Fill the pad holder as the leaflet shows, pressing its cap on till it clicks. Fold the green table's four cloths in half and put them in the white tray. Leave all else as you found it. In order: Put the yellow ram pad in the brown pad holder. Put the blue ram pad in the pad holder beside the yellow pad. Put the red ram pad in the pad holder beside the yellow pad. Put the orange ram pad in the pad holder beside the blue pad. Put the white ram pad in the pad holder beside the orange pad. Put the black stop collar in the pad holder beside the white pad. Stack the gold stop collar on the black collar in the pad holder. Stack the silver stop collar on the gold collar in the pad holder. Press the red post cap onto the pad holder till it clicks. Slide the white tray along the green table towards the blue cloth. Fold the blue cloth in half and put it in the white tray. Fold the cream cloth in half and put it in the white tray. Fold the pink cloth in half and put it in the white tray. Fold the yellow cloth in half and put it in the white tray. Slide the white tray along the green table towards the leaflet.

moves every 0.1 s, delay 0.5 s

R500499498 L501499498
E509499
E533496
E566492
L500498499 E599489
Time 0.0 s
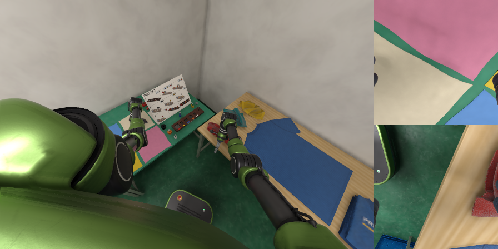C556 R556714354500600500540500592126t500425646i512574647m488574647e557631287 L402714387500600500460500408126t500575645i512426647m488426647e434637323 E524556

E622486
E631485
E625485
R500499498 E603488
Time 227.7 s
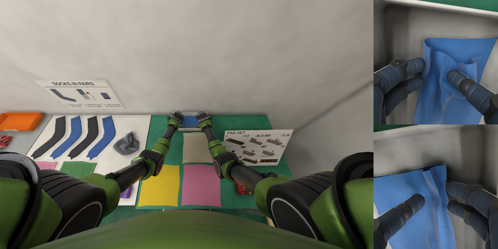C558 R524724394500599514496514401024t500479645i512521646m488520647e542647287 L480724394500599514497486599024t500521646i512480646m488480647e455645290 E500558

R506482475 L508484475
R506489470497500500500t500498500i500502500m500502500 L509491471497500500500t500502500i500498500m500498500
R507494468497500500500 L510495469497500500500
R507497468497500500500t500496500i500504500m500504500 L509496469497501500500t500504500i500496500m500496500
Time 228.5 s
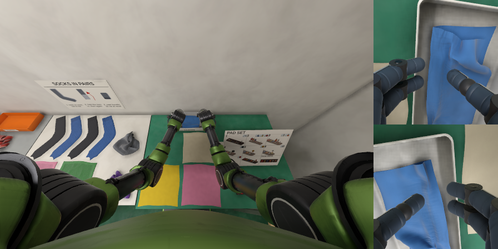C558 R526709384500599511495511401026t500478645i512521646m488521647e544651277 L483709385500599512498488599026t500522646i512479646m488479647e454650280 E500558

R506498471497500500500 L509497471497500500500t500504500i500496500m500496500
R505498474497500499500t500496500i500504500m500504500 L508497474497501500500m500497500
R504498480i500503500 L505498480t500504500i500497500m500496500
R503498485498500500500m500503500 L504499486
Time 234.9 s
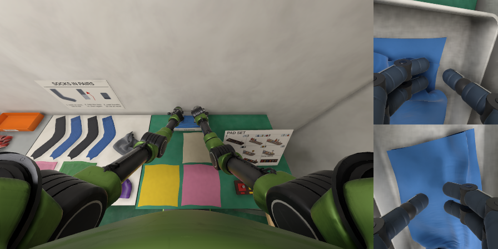C558 R517718401501599514496514401016t500483646i512516647m488516647e538642295 L480726411500596528497472596015t500517646i512484646m488485646e459633307 E500558

L493498498
L493498498
L494498498
L493498498
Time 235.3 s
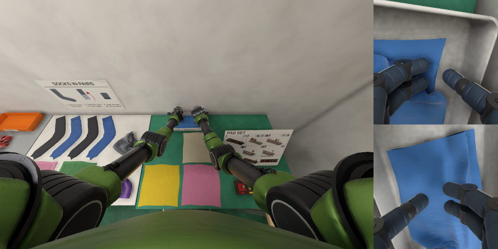C558 R517718401501599514496514401016t500483646i512516647m488516647e538642295 L479726411500596528497472596015t500517646i512484646m488485646e459632308 E500558

L493499499m500499501
L493498499
hold
hold
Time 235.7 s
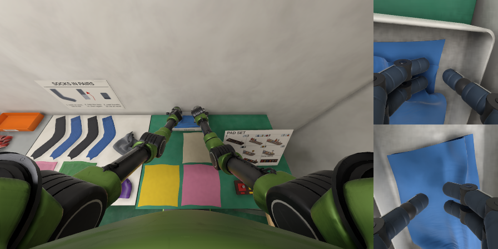C558 R517718401501599514496514401016t500483646i512516647m488516647e538642295 L477726411500596528497472596015t500517646i512484646m488484646e458633307 E500558

hold
R500500500
R499502502
R498505504
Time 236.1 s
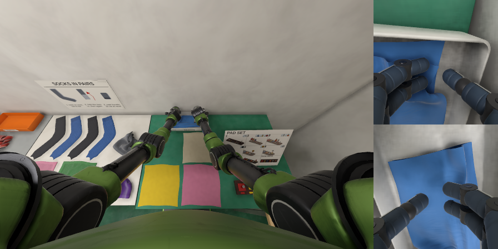C558 R517718401501599514496514401016t500483646i512516647m488516647e538642295 L474726412500596528497472596015t500517646i512484646m488484647e457633307 E500558

R498507506
R498510507
R498512506
R498512504
R499511501
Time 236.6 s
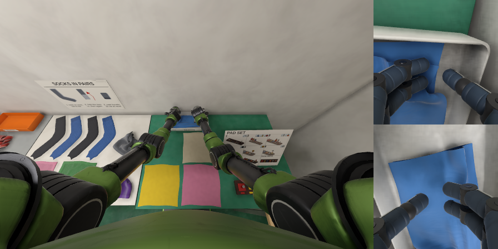C558 R517719402501599514496514401016t500483646i512516647m488516647e538641296 L474726412500596528497472596015t500517646i512484646m488484647e456634306 E500558

R500509499 Lm500498500
R500505498
R500502498
R501500498500500501500
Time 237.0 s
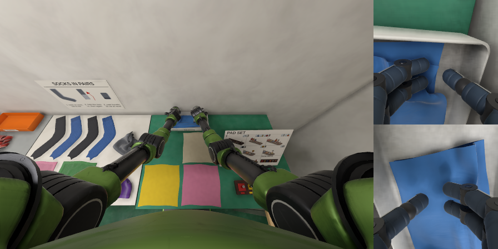C558 R516723404501599514496514401016t500483646i512516647m488516647e536637301 L474726412500596528497472596015t500517646i512484646m488484647e456634306 E500558

hold
hold
hold
Lm500499501
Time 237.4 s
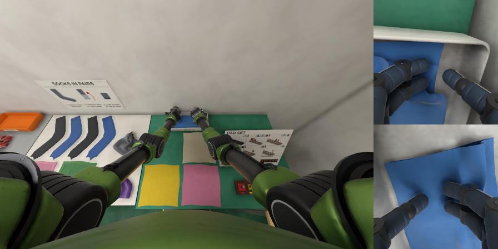C558 R516726405501599514496514401016t500483646i512516647m488516647e535634305 L474726412500596528497472596015t500517646i512484646m488484646e457634306 E500558

R500500498
Ri500500499
R500501498
R501500499
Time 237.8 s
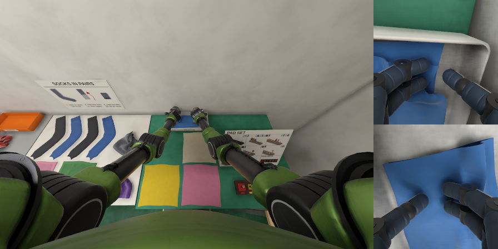C558 R516727405500599514496514401015t500483646i512516647m488516647e535634305 L474726412500596528497472596015t500517646i512484646m488484647e457634306 E500558

R503500499m500501500
R505500499i500501501
R506500498
R507500498m500502501
R508500498i500502501
R508501498
R508501498m500502501 L499499498m500499500
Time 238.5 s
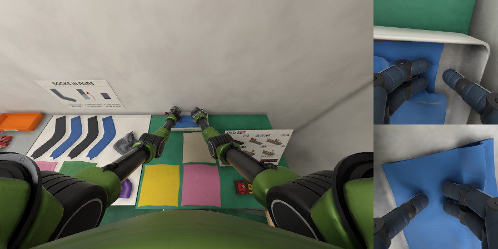C558 R516727405500599514496514401015t500483646i512515646m488515646e535634306 L474726412500596528497472596015t500517646i512484646m488484647e457634307 E500558

R507501498i500503501
R507501497
R507502497i500503502
R506502497
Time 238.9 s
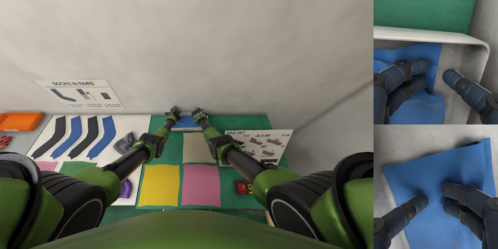C558 R518727405500599514496514401015t500483646i512515646m488515646e537635305 L474726412500596528497472596015t500517646i512484646m488484647e457634306 E500558

Rm500503501
Ri500504502
hold
Ri500505502
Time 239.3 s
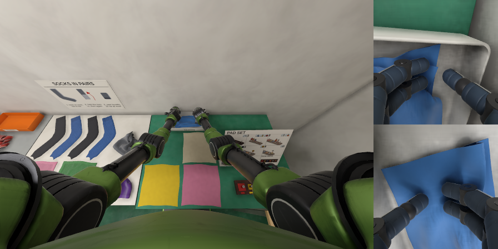C558 R520727405499599514496514401015t500483646i512515646m488515646e538635305 L474726412500596528497472596015t500517646i512484646m488484646e457634307 E500558

R502501498m500503502 L500498498
R503498498 L500495498
R503494497500500499500i500505502 L500491497499500500500
R502488495i500505501m500503501 L501484496
R502480494t500496500i500507500m500505500 L502479492498500499500t500504500i500496500m500496500
R504475490t500495500i500503499m500504499 L503475487496500499500t500506500i500495500
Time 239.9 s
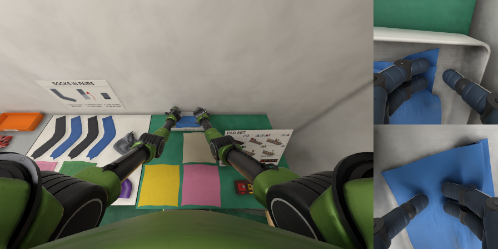C558 R521727405500599514496514401015t500483646i512515646m488515646e538636304 L474726412500596528497472596015t500517646i512484646m488484646e457634307 E500558

R506474487499500500500t500497500i500500499m500501499 L504475482494500500500t500504500i500496500
R508477484t500493500i500504499m500506499 L506478481493500500500t500507500i500492500m500493500
R508480485t500496500i500502500m500503500 L506482481493500500500t500504500i500496500m500496500
R507486488t500490500i500509500m500509500 L505487485494500500500t500509500i500490500m500490500
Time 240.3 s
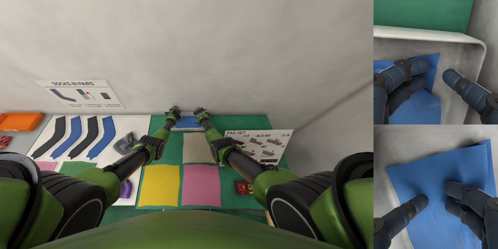C558 R521725404500599514496514401018t500483646i512519648m488518648e538637301 L474724411500596527497473596016t500517646i512484646m488483647e456636303 E500558

R504490491499500500500m500507500 L503491489496500500500t500507500
hold
R500497497 Lm500498500
hold
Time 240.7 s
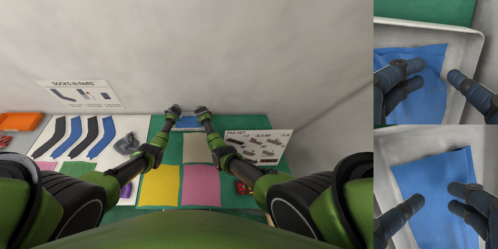C558 R523717401500599513496513401027t500478646i512522647m488522647e541643294 L476716406500598521497479598027t500523646i512479646m488479647e455642296 E500558

R500499499 L500499499
hold
R500499498t500501500i500499500m500499500 L501498498i500501500m500501500
R501499495 L502499495499501500500
